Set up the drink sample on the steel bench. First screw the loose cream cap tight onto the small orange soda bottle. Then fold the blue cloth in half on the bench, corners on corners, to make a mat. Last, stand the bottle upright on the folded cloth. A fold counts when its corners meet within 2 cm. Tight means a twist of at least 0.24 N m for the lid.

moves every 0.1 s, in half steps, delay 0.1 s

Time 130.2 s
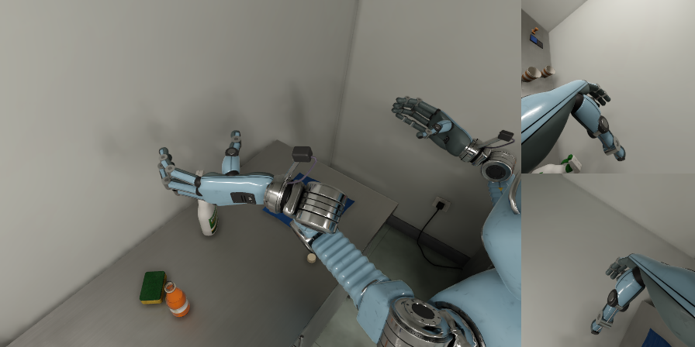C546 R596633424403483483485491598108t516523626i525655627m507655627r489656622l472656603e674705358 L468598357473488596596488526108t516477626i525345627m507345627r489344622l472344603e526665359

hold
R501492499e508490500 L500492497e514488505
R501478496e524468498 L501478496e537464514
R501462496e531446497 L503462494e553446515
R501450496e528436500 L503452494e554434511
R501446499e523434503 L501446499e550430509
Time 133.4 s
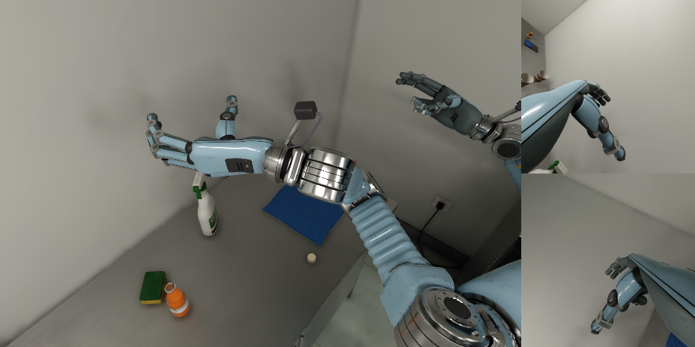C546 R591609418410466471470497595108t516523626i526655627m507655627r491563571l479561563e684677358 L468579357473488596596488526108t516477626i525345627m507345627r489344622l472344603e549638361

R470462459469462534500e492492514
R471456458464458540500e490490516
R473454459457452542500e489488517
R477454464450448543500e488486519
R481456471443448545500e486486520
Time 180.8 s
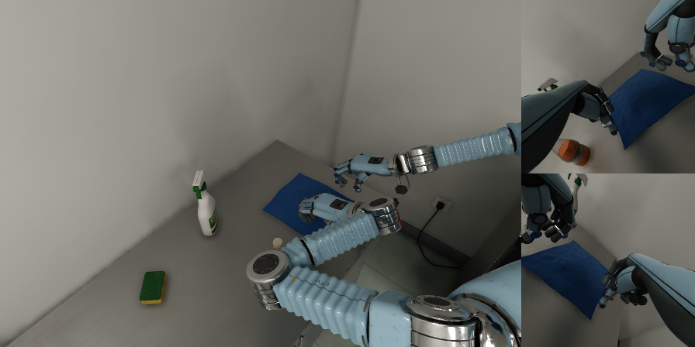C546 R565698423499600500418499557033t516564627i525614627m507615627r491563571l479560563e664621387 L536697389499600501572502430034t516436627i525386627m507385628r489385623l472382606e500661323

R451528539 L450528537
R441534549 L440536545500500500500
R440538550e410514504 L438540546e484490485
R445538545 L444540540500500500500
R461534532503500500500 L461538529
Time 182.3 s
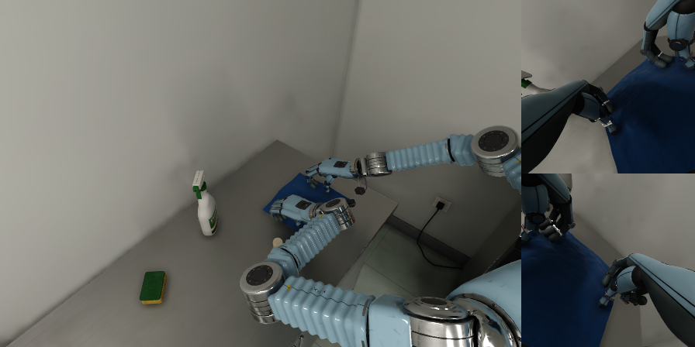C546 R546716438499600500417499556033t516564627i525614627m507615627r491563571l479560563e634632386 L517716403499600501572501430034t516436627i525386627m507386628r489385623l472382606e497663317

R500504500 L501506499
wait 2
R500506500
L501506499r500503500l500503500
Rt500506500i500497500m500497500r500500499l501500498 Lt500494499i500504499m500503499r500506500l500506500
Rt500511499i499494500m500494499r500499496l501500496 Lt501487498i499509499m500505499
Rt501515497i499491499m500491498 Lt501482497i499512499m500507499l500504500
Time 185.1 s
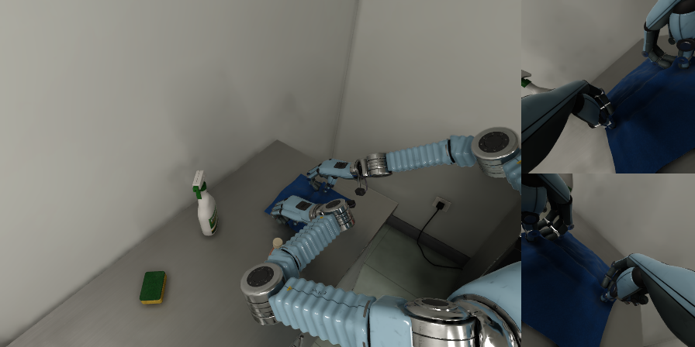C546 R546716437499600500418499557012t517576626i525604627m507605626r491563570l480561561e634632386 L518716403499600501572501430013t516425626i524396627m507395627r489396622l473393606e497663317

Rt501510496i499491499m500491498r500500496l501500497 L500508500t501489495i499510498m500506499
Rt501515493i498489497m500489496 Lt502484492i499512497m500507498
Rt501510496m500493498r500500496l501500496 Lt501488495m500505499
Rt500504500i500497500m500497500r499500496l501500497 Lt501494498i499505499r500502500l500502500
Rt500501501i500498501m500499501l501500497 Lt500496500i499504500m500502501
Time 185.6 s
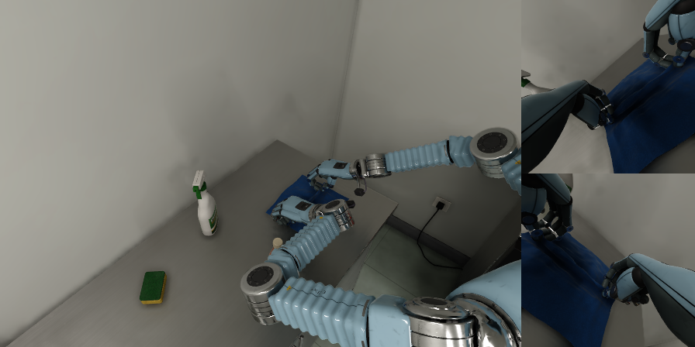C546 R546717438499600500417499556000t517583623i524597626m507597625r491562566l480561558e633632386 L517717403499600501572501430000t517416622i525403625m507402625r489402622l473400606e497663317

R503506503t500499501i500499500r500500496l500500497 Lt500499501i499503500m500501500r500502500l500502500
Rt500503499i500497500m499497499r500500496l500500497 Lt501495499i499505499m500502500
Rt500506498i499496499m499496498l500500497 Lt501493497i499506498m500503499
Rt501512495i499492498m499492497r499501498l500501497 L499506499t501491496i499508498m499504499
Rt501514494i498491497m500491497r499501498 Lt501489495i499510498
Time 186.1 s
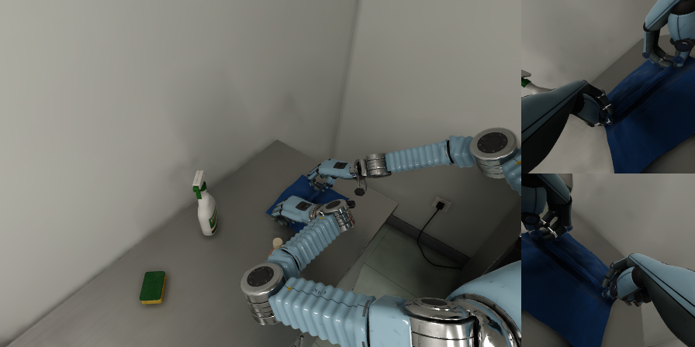C546 R546717438499600501417499556000t517583624i525597626m506596626r491562561l479561553e633632386 L517717403499600501572501430000t516416624i524403626m507402626r489405622l473402606e497663317

Rl500501498 Li499510497m499505498
Rr500502498 Lt502489494
hold
Rl501500499
Rr499501499
Lm500504499
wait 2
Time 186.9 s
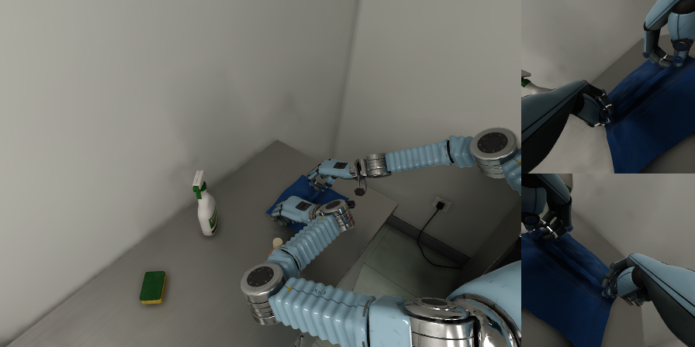C546 R546717438499600501417499556000t517584624i525597626m507596626r490564558l478563551e633632386 L517717403499600501572501430000t516416623i525403626m506402626r489405622l473402606e497663317

R501488501 L500486500
R500468503 L499468501
R496452507501500501500 L494452503501500501500e490472504
R493450507503500503500 L489448506503500503500e489470506
R483446514506500508500 L480446514507500507500e490474504
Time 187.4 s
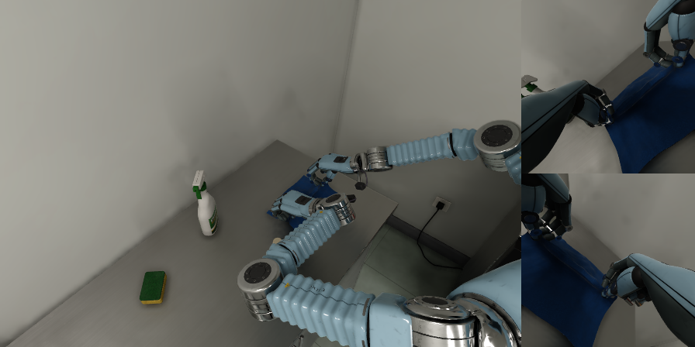C546 R545708439498600502417497556000t517584624i525597626m507596626r490564558l478563551e634625387 L516708404498600502572503430000t516415623i525403626m506402626r489405622l473402606e495658318

R475446523509500514500 L472446520510500513500e492478503
R472442526510500515500 L471442524513500513500e492476503
R471444524510500515500 L468446524513500513500
R469446526510500515500 L466444526513500513500
R469450526510500515500 L471448524513500513500
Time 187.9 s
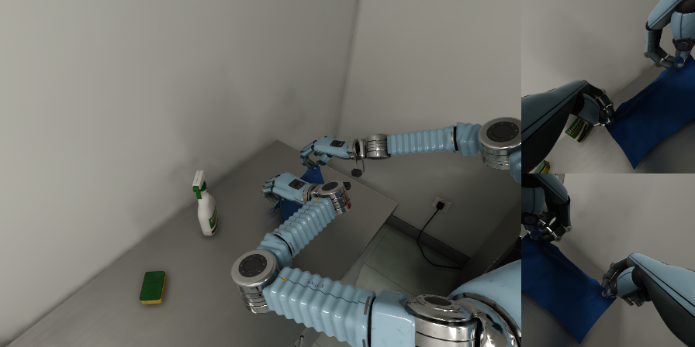C546 R536692446484598510419481555000t517584624i525597626m507595626r490564558l478563551e634626387 L507692411487598513570519431000t516415623i525403626m506402626r489405622l473402606e493652319

R476458522509500511500 L476458519511500511500
R486472514506500508500 L483470512507500507500
R493484507 L492486506
L499496501501500501500
L501500499
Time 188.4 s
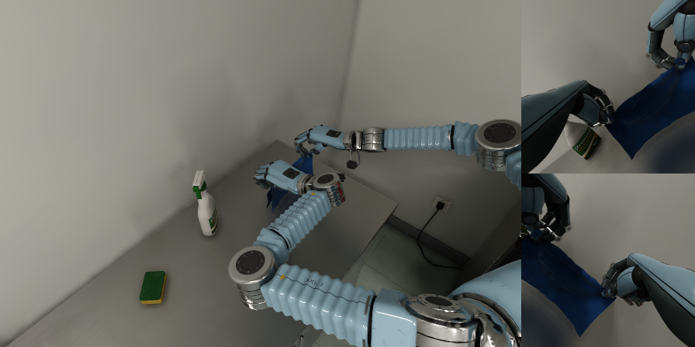C546 R532685450478596515420474554000t517584624i525597626m507595626r490564558l478563551e632626386 L503685415481596519569527433000t516415623i525403626m506402626r489405622l473402606e492650319

R500500500
hold
hold
hold
hold
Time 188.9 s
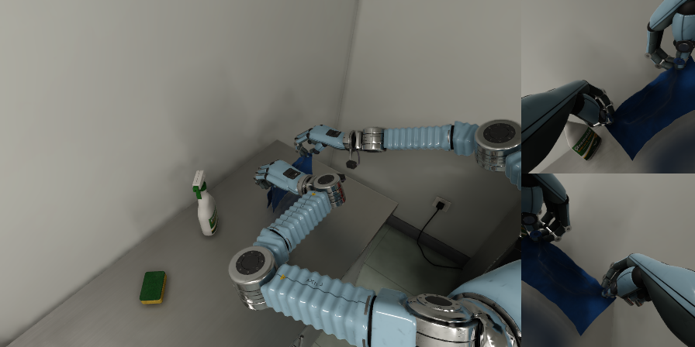C546 R532685450478596515420473554000t517584624i525597626m507595626r490564558l478563551e632626386 L503685415481596519569527433000t516415623i525403626m506402626r489405622l473402606e492650319

hold
hold
hold
hold
hold
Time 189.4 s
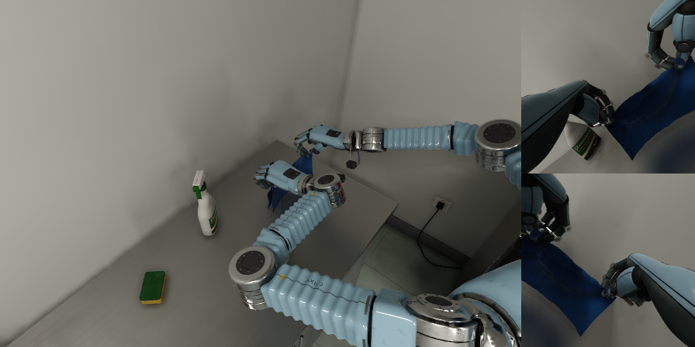C546 R532686450478596515420473554000t517584624i525597626m507595626r490564558l478563551e632626386 L503685415481596519569527433000t516415623i525403626m506402626r489405622l473402606e492650319

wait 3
R506516494 L506516494
R511534491 L510534490
R517540488 L515540487e504518499
R521538484 L520536483e506516500
R529530476501500501500 L529528476
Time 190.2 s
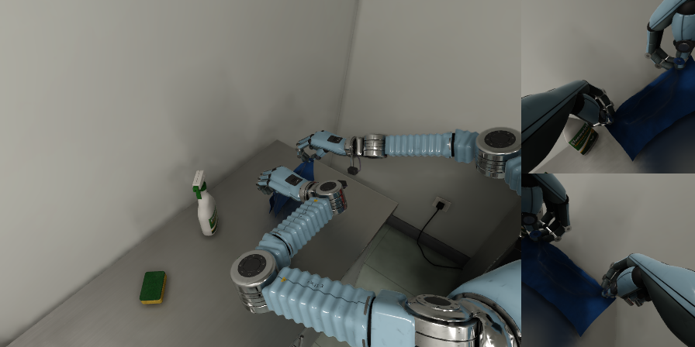C546 R534693447478596514420474554000t517584624i525597626m507595626r490564558l478563551e638636386 L505692413481596519569527433000t516415623i525403626m506402626r489405622l473402606e493654318

R538520470 L538520470
R543514467 L542516466
R542512466 L541512464500500503500
R543512464501500501500 L541512464
R543514464 L542514465e513518504
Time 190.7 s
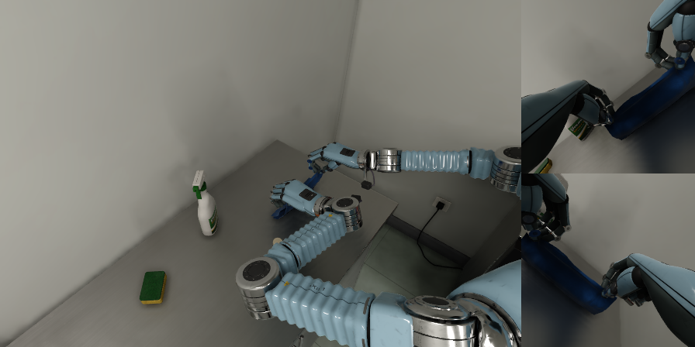C546 R545698439477596516421472554000t517584624i525597626m507595626r490564558l478563551e655648384 L516697404480596520569528433000t516415623i525403626m506402626r489405622l473402606e496660318

R542516465 L542514465500500500500e513518504
R541518467499498501500 L541516467e516522504
R541526467500498503500 L539524466501500501500e520528503
R541530467 L541532467503500503500e521532501
R539536468501500504500 L538536470503500503500e523532500
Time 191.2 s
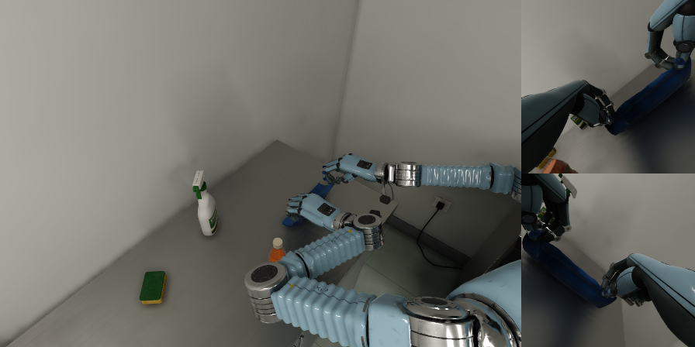C546 R556703430475595517421470554000t517584624i525597626m507595626r490564558l478563551e669657379 L528703395479595521568530433000t516415623i525403626m506402626r489405622l473402606e501667318

R535538470 L534534471501500504500
R531532474 L531530474
R527526478 L527526478
R522524480 L521522481
R520520483 L518520481
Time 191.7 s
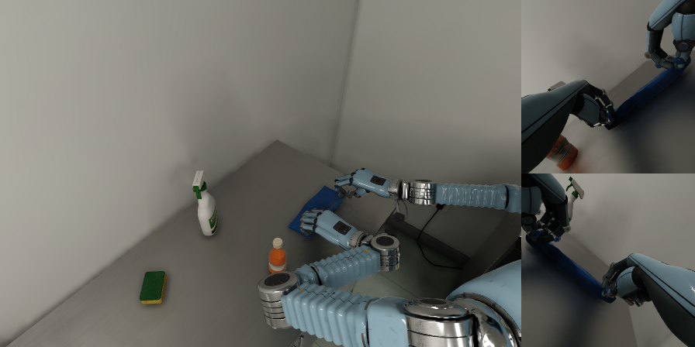C546 R565712423474595517422469554000t517584624i525597626m507595626r490564558l478563551e677665371 L536711388477595522568532434000t516415623i525403626m506402626r489405622l473402606e506675318

R511510489501500501500 L511510489
L503502497
hold
hold
R500500500
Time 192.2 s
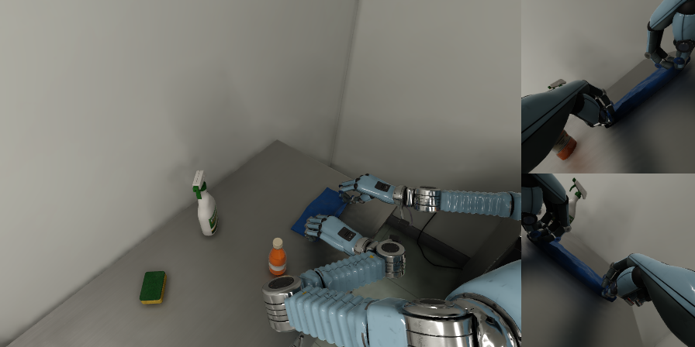C546 R567714421473595518422468553000t517584624i525597626m507595626r490564558l478563551e679667369 L538713386477595522568532434000t516415623i525403626m506402626r489405622l473402606e507676317

Rm499493497 Lt501489495i498509498
Rt500506498i499497499m499499499r500500502l501500502 Lt501496499i499503499m500499500r500495501l499495500
Rt500493502i500508501m500510501r500499509l501499503 Lt500508503i500491501m501490501r500487501l500488501
Rt499481502i501516501m500518501r500499508l502498510 Lt500516504i500484501m501485501r500487501l500487501
Rt499479502i501517501m501518501r500500510l501499506 Lt501516503i500483501m501486501r500488500l501487500
Rt499485501i501511500m500511500 Lt500514501m500492500r500491499l500491499
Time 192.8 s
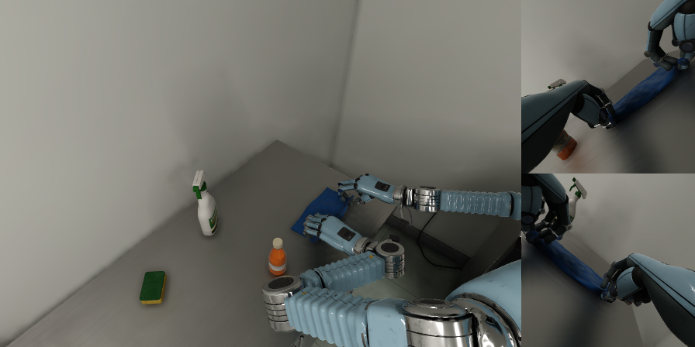C546 R567714421473595518422468554024t516570627i526611628m507611627r490563567l479561559e679667369 L538713386477595522568532434022t517428627i525389627m507389627r489391623l473388607e507676317

Rt499491501i500504500m500503500r500499504l501500502 Lt499511501i500496500
Rt500499500r500500502l501500502
Rt501502499 Lt499505499i500501500
Rt501503497i500499500l501500502 Lt501497497
hold
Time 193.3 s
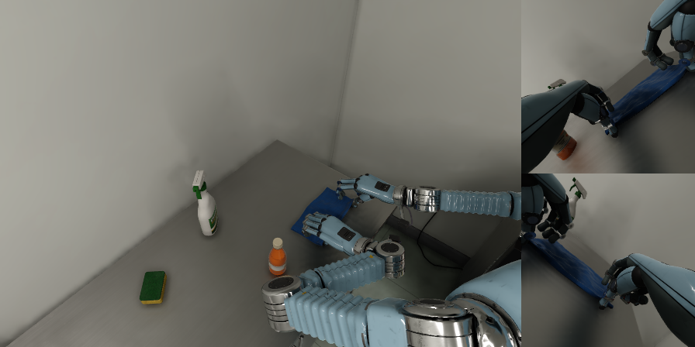C546 R567714421473595518422468554034t516564627i526615628m507614627r490563571l479561561e679667369 L538713386477595522568532434037t516439627i525386627m507386627r489385622l472383606e507676317

hold
hold
Lt500501500
Rt500498500
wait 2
R500498500 L500498500
R500496500499500499500 L500496500
R503484500497500494500 L500484497496500496500
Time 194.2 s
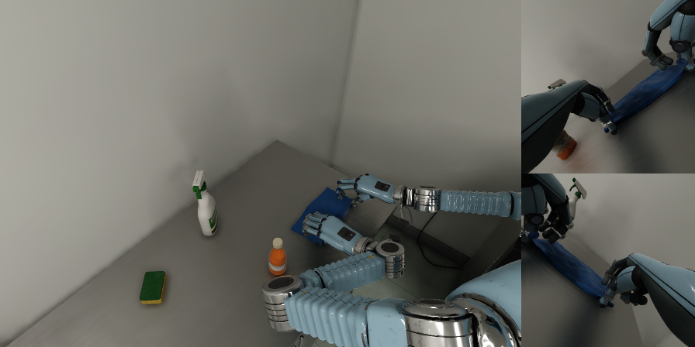C546 R567713421473595518422468554033t516565627i526614628m507614627r490563572l480561562e679667369 L538713386477595522568532434033t516436627i525386627m507386627r489385622l472383606e507676317

R504470501494500492500 L501470496494500492500
R501462501493498490500e499432535 L499462496493500490500
R500458506493500490500e493428535 L493458499493500493500e497504489
R490444516 L482446507494500497500e503518477
R482432524 L472434512e503516480
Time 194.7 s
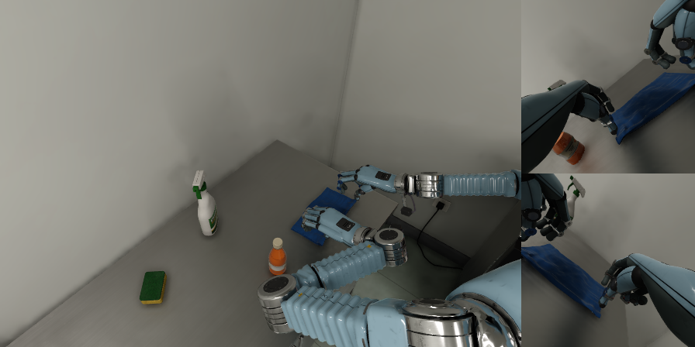C546 R567702422480597513420477555033t516565627i526614628m507614627r490563572l480561562e678650378 L537702386484597516570523432033t516436627i525386627m507386627r489385622l472383606e506675315

R478424531 L463426515e498506487
R475426534 L461426518e497502494
R479440527 L469442515e501504499
R486460517 L480462509e506506500
R494480509 L492482503
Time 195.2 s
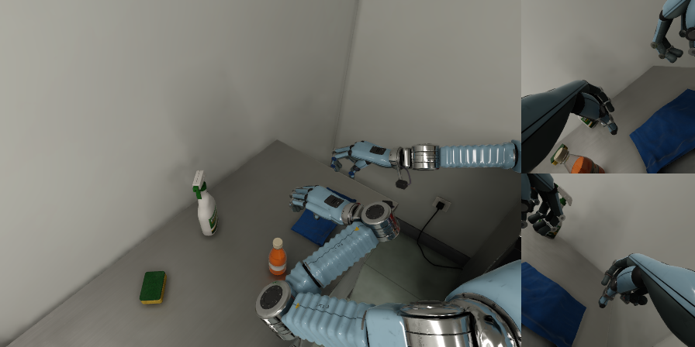C546 R561685430481597512420477555033t516565627i526614628m507614627r490563572l480561562e672635384 L528685390484598515570522432033t516436627i525386627m507386627r489385622l472383606e506677314

hold
hold
hold
L500498500
hold
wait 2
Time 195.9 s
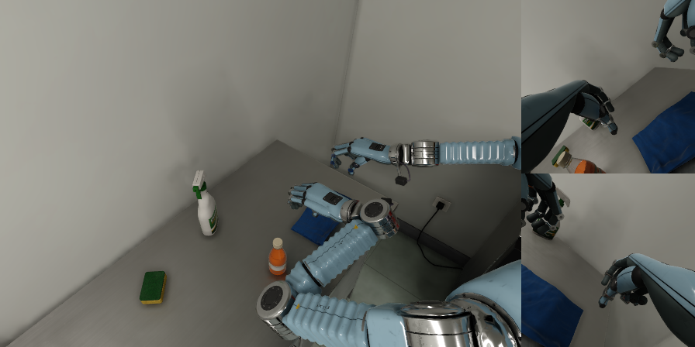C546 R561685430481597513420477555033t516565627i526614628m507614627r490563572l480561562e672635384 L528684390483597516570523432033t516436627i525386627m507386627r489385622l472383606e506677314

L491490494500506494500t500508501i500493500m500493500r500493500l500493500
L480480489501512490500
R500500497 L467472482501518484500
L459466477501524479500t500502500
L456466471503528477500
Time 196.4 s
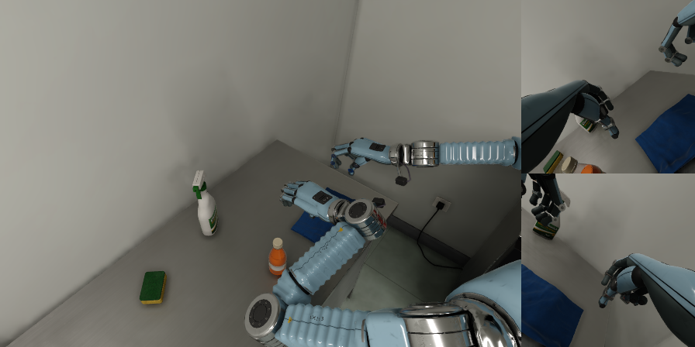C546 R561685430481597513420477555033t516565627i526614628m507614627r490563572l480561562e672635384 L521679387497598517562515423047t516443628i525379627m507379627r489378622l472376606e497673301

L454470470503528477500
L454474470501528479500
L457480469501528479500
L459484468503528477500
L459488468501528476500
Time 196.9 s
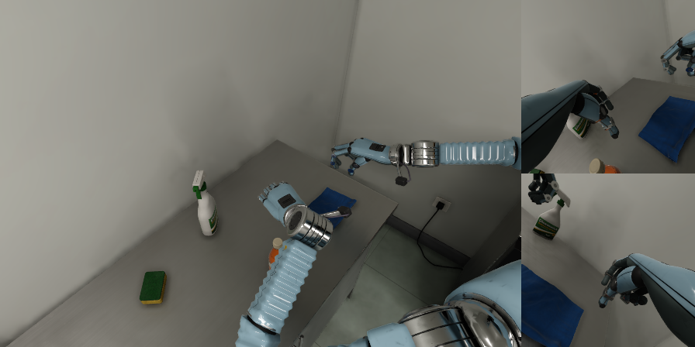C546 R561685430480597513420477555033t516565627i526614628m507614627r490563572l480561562e672635384 L510672378523596515539505408047t516443628i525379627m507379627r489378622l472376606e489663272

L459494468501526476500
L459498465503526477500
L460500464503528477500e512508464
L460504464501528476500e511514483
L463506467501526479500
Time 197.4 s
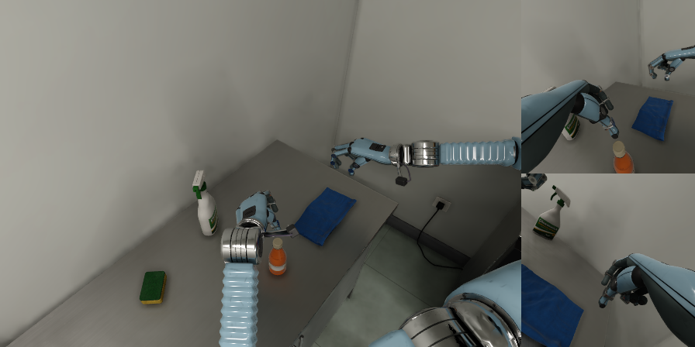C546 R561685430481597513420477555033t516565627i526614628m507614627r490563572l480561562e672635384 L500672368548588507514500401047t516443628i525379627m507379627r489378622l472376606e491663260

L467506471501522482500
L479504479500516489500
R500500500 L490502487498510493500
L496500493
hold
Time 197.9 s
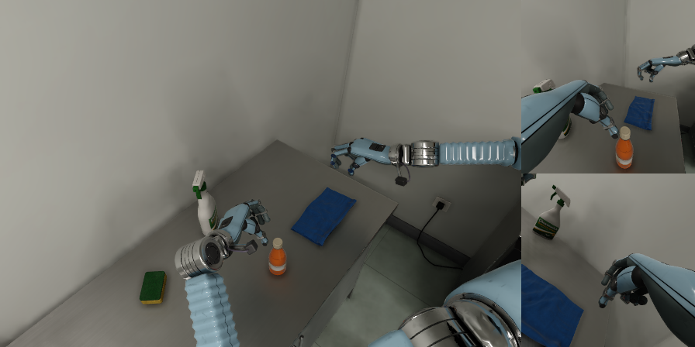C546 R561685430481597513420477555033t516565627i526614628m507614627r490563572l480561562e672635384 L495672362558582500501500400047t516443628i525379627m507379627r489378622l472376606e492664261

L500500500500500500500
hold
hold
L511512500t500496499i500504500m500504500r500504500l500503500
L520526500t500495500i500503500m500502500
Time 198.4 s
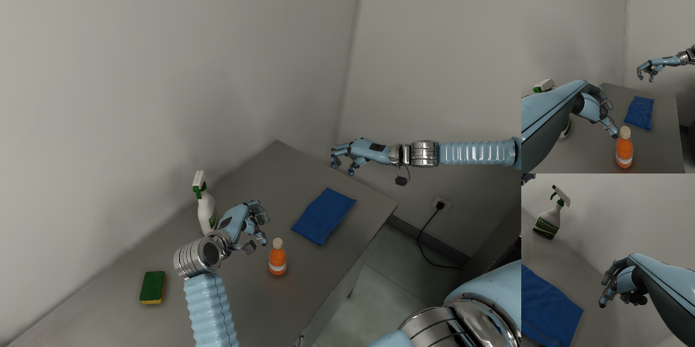C546 R561685430481597513420477555033t516565627i526614628m507614627r490563572l480561562e672635384 L495673362558582500500500400046t516442627i525380627m507380627r489379622l472376606e492665261

L524536501t500497500i500503500m500503500l500503500
L524538501t500493500i500505500m500503500
L523534500t500501500i500501500m500501500
L520526500
L517522500
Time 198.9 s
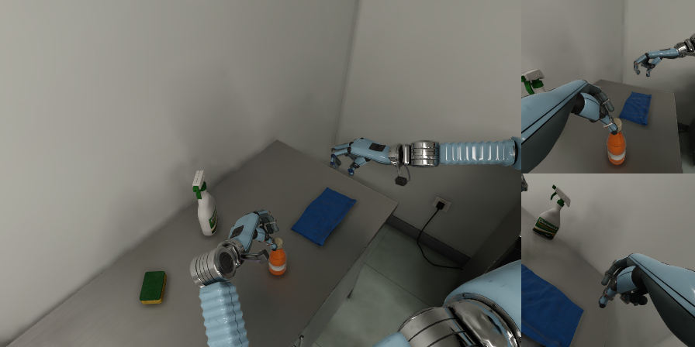C546 R561685430481597513420477555033t516565627i526614628m507614627r490563572l480561562e672635384 L501683363558582500501500400038t516438627i525384627m507383627r489382622l472379606e496670258

L514520500
hold
L503502500
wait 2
Lt500496499i500505500m500505500r500505500l500505500
hold
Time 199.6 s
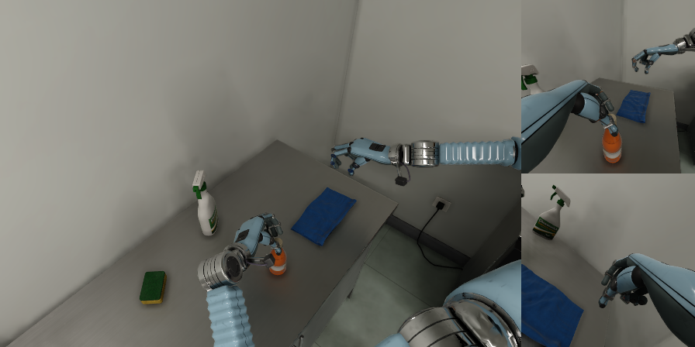C546 R561685430481597513420477555033t516565627i526614628m507614627r490563572l480561562e672635384 L503686363558582500501500400039t516439627i525383627m507383627r489382622l472379606e497672258

Lt500495499i500505500m500505500r500505500l500505500
Lt500495500i500505500m500505500r500505500l500505500
Lt499495501i500505500m500505500r500505500l500505500
Lt500495500i500505500m500505500r500505500l500505500
Lt500496501i500505500m500505500r500505500l500505500
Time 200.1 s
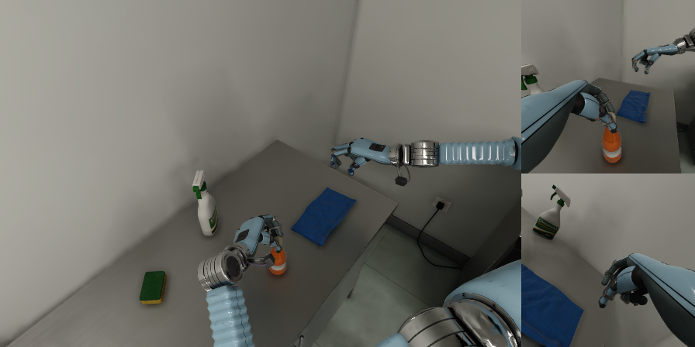C546 R561685430481597513420477555033t516565627i526614628m507614627r490563572l480561562e672635384 L503685363558582500501500400023t516431627i525392627m506391627r489391622l472388606e497672258

Lt500498500i500501500m500501500r500505500l500505500
Lt500493498i500503499
Lt501489497i499505499m500502499
Lt501489497m500503499
Lt501490499i499507499m500505499
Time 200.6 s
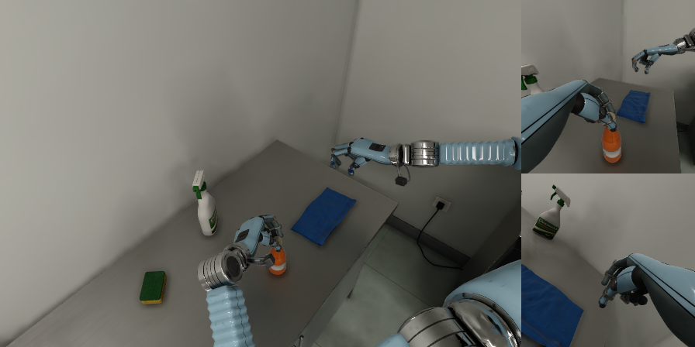C546 R561685430481597513420477555033t516565627i526614628m507614627r490563572l480561562e672635384 L503685363558582500501500400019t516427627i525392628m507391627r489396622l472394606e497672258

Li499508498
Lt501490496i499511498m500510499r500504500l500504500
Lt502487494i499512497m500510498r500506500l500506500
L501496501
L507482507
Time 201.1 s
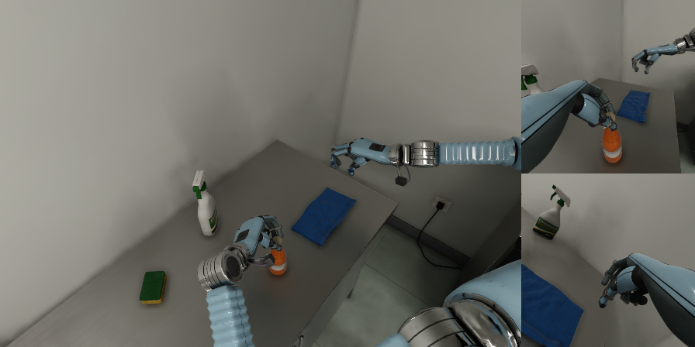C546 R561685430481597513420477555033t516565627i526614628m507614627r490563572l480561562e672635384 L503686363557582500501500400018t516428628i525395627m507392627r489399622l472397606e497672258

L516466515
L523456525t502488496i499508499
L529456534t502487496
L539464546500504500500t502486495
L547474557500508500500i498508498
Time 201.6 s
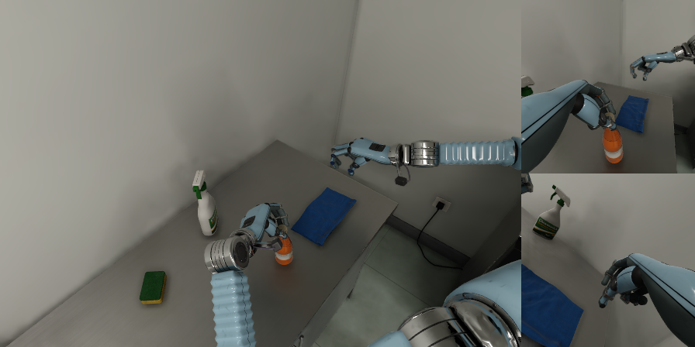C546 R561685430481597513420477555033t516565627i526614628m507614627r490563572l480561562e672635384 L508677368557582500500499400017t516428627i525396628m507392627r489402622l472399606e493668263

L553486563501510499500
L556494566503510500500
L557498567501510501500
L558498570500508500500
L558496570501508499500
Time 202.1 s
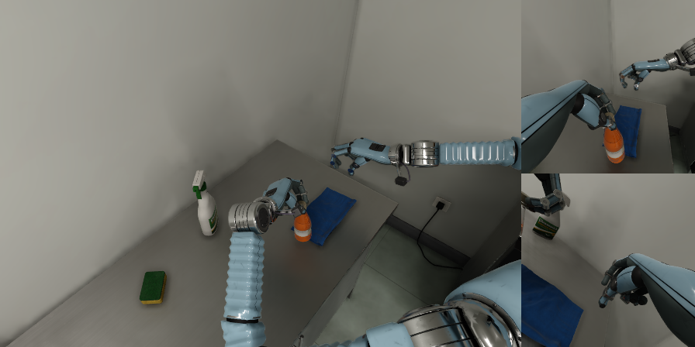C546 R561685430481597513420477555033t516565627i526614628m507614627r490563572l480561562e672635384 L524674388557582494490499401017t516427627i525396628m507392628r489402622l472399606e490667287

L557498567503510500500
L555504561503508500500
L547510555501506499500
L533516541500504500500
L523520528501502501500
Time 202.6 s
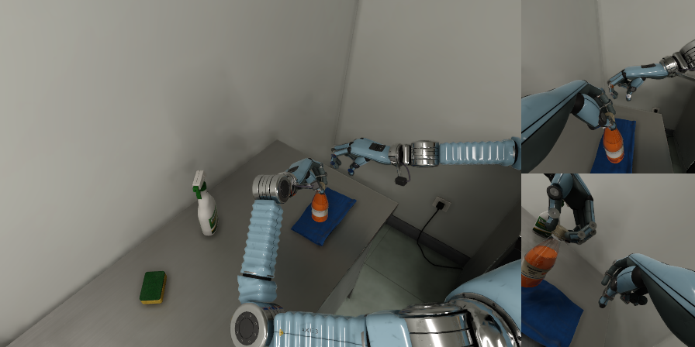C546 R561685430481597513420477555033t516565627i526614628m507614627r490563572l480561562e672635384 L539675404557582489482499402017t516427627i525396628m507392628r489402622l472399606e495668305

L517524520
L514528514
L511528511
L509524508
L504514504
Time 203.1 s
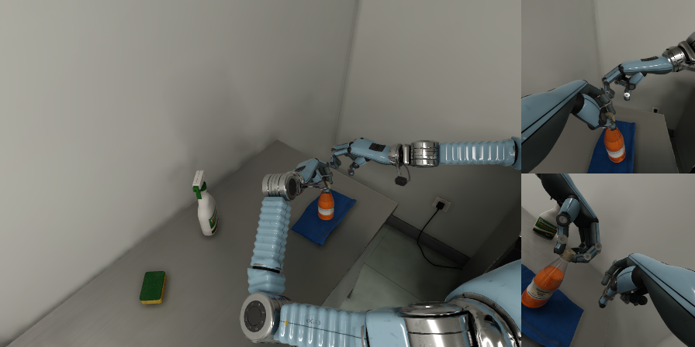C546 R561685430481597513420477555033t516565627i526614628m507614627r490563572l480561562e672635384 L543683409556582489481500402017t516427627i525396628m507392628r489402622l472399606e499672308

hold
hold
hold
hold
hold
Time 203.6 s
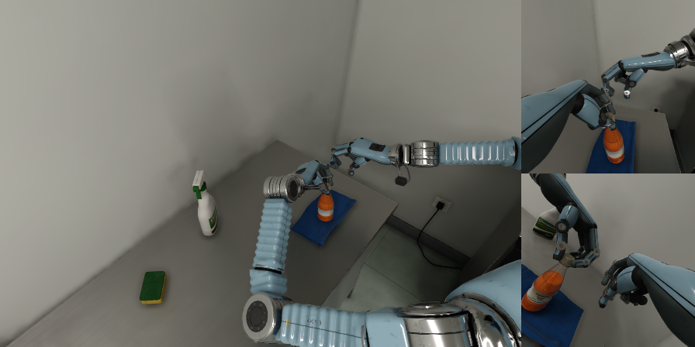C546 R561685430481597513420477555033t516565627i526614628m507614627r490563572l480561562e672635384 L543684410556582489481500402017t516427627i525396628m507392628r489402622l472399606e499672308

L501496499
Lt503487496i499509498m499510498
hold
hold
hold
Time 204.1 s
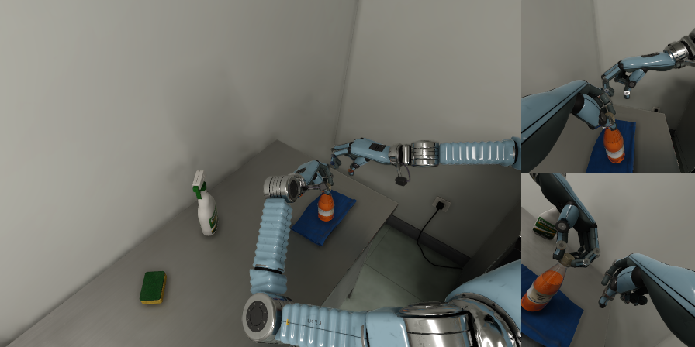C546 R561685430481597513420477555033t516565627i526614628m507614627r490563572l480561562e672635384 L543684410556582489481500402017t516428627i525396628m506393628r489402622l472399606e499672308

L500502500
L500506500
L500508497
L500506497
L500508500
